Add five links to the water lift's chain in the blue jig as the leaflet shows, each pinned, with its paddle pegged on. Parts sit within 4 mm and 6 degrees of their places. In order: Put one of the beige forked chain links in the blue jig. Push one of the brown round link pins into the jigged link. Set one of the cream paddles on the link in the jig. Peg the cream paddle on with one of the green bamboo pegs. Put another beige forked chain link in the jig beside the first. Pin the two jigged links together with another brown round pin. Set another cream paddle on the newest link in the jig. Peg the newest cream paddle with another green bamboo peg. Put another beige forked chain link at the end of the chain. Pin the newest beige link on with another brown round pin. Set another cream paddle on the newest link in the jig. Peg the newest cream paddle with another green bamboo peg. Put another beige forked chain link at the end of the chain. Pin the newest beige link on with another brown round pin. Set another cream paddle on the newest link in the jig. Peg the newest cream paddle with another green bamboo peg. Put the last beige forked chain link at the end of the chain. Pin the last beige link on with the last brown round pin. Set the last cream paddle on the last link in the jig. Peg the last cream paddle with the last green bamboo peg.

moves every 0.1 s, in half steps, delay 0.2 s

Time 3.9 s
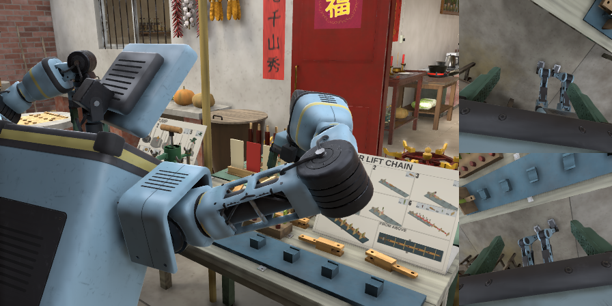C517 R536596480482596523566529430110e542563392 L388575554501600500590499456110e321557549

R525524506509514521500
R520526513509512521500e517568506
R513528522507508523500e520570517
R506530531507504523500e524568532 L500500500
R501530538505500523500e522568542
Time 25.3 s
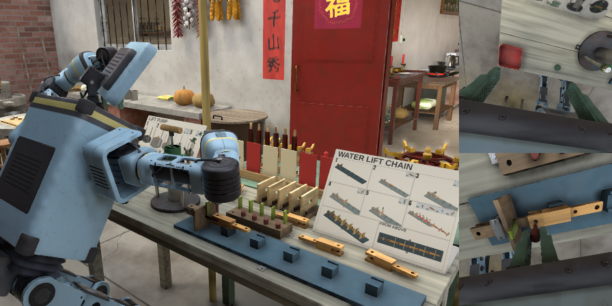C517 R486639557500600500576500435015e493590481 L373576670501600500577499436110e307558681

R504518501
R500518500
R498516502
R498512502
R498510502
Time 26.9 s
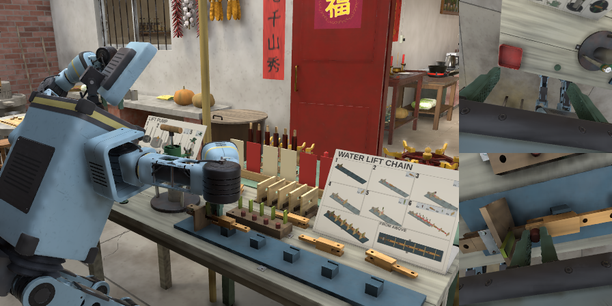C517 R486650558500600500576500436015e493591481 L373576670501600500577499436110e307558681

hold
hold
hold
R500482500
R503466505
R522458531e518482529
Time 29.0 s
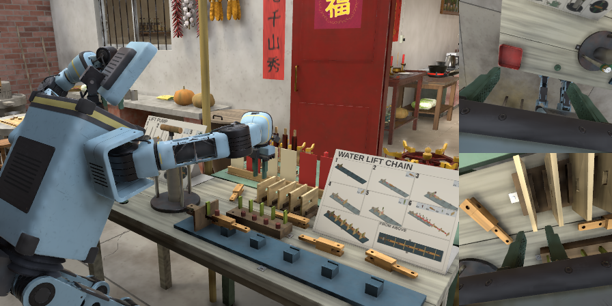C517 R531639622500600500576500435032e501582551 L373575670501600500577499436110e307557681

R517502525
R507502507
hold
hold
R502512498
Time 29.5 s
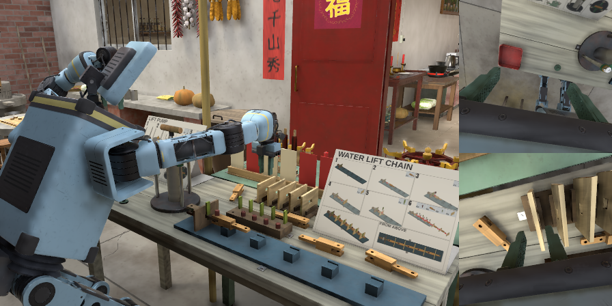C517 R535640628500600500576500435032e498584561 L373576670501600500577499436110e307557681

R504526499
R504542499
R502550498
R500542498
R500528498
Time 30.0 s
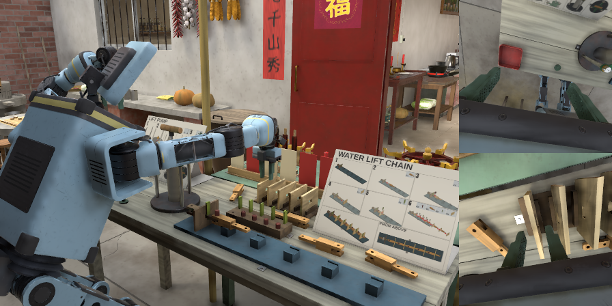C517 R535647628500600500576500435032e498586560 L373576670501600500577499436110e307557681

R500512500500502500500
hold
hold
R500500500500500500468
hold
hold
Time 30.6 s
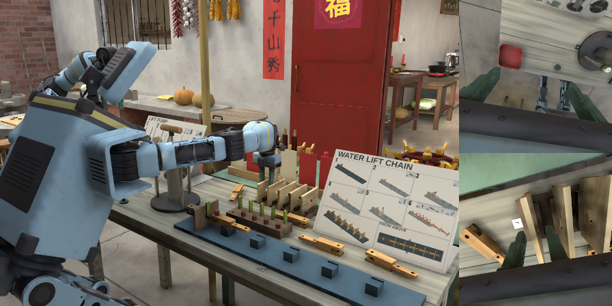C517 R535652627500600500575500434032e498590560 L373576670501600500577499436110e307557681

hold
hold
hold
hold
hold
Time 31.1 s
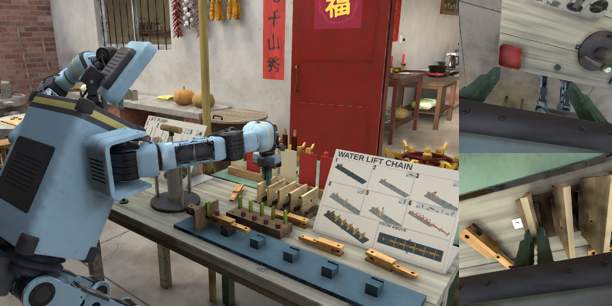C517 R535652627500600500575500434007e498590560 L373576670501600500577499436110e307557681

R500486500
R500466500
R499436496e501462492
R497414490e502450486
R494406473
R489418452
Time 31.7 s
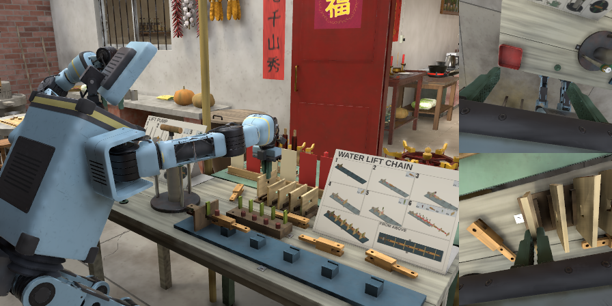C517 R535639626500600500575500434007e499583559 L373576670501600500577499436110e307557681

R484450427
R478482408
R476498398e518496383
R476502398e510500388
R476502398e503510393
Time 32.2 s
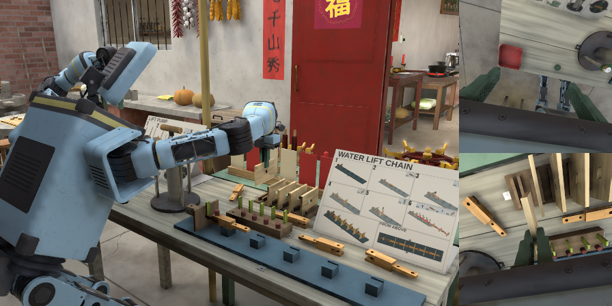C517 R531627609501600500575500434007e503577540 L373576670501600500577499436110e307557681

R476502396e495514392
R476502396e488514397
R476502398e482518400
R476502398e475520404
R478502398500498502500
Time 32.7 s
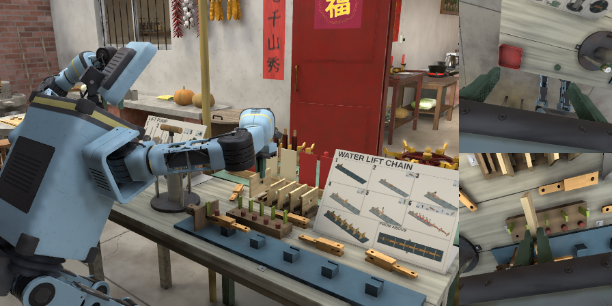C517 R524627577501600500575500434007e502581504 L373576670501600500577499436110e307557681

R478502396
R476500396
R476500398
R478506400498500502500
R480526410
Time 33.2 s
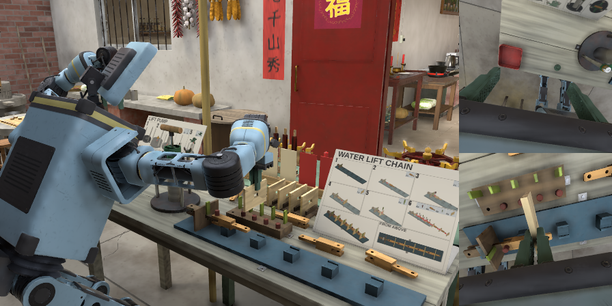C517 R518627552501600501576500435007e494587483 L373576670501600500577499436110e307557681

R484544427
R490546456
R496536485
R500520498
hold
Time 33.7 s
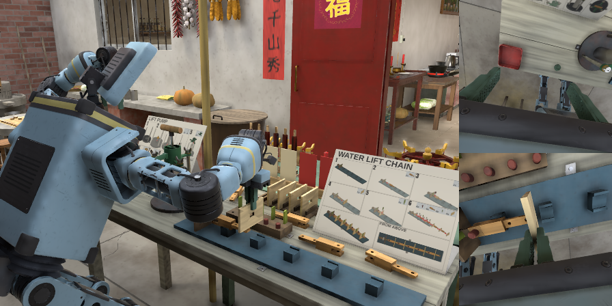C517 R514636533500600500576500435007e481595466 L373576670501600500577499436110e307557681

hold
hold
R500518500
R502536500e496510499
R502548500
R500552502
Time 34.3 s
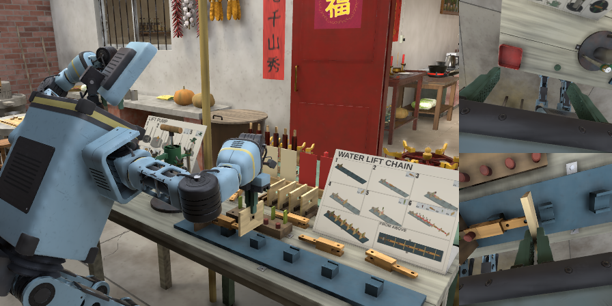C517 R514640533500600500576500435007e480596465 L373576670501600500577499436110e307557681

R493540505500502500500
R488520511
R484508514
R479502517
R470500524
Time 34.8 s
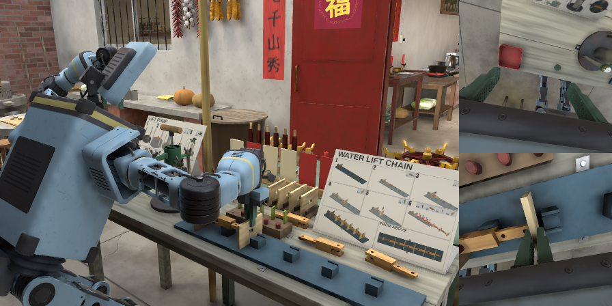C517 R513649535500600500575500434007e480596466 L373576670501600500577499436110e307557681

R463500531
R461502533
R463502531
R472500524
R484500516
